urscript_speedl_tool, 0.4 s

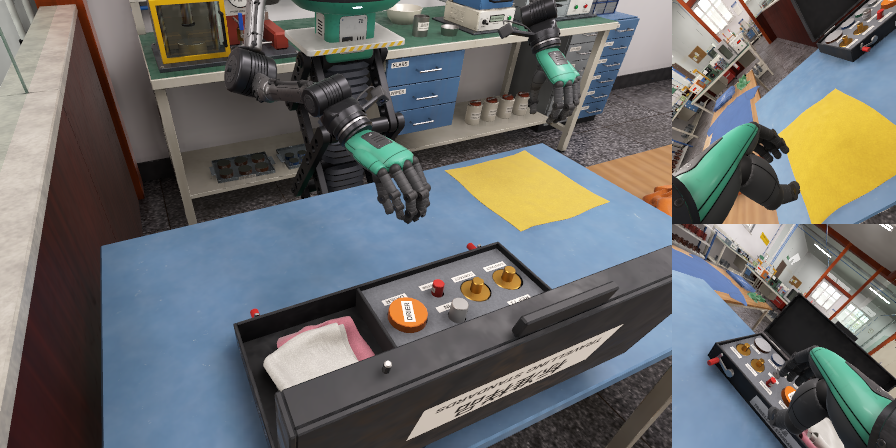R 112 407 573, 24 93 -27, 64 -36 -68, 47, tips 15 16 124, 21 77 125, 4 78 125, -13 78 122, -28 80 110. L 483 405 952, 1 100 -2, -38 2 93, 43, tips 15 -18 124, 21 -76 126, 4 -76 125, -13 -77 122, -28 -79 109. Base. Camera 546, 0 61 79, 100 -1 0

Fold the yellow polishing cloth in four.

speedl(in_tool([0.212, -0.032, -0.014, 0.21, -0.03, 0.15]), a=5) # right
rq_move(122) # right
set_thumb([0.000, -0.006, 0.000]) # right
set_index([0.000, 0.003, 0.000]) # right
set_middle([0.000, 0.000, 0.000]) # right
set_ring([0.000, 0.003, 0.000]) # right
set_little([0.000, 0.002, 0.000]) # right
speedl(in_tool([-0.039, -0.061, 0.037, 0.00, 0.00, 0.00]), a=5) # left
rq_move(126) # left
set_thumb([0.000, 0.005, 0.000]) # left
set_index([0.001, -0.003, 0.000]) # left
set_middle([0.000, -0.005, 0.000]) # left
set_ring([0.000, -0.005, 0.000]) # left
set_little([0.000, -0.005, 0.000]) # left
set_base([0.000, 0.000, 0.000])
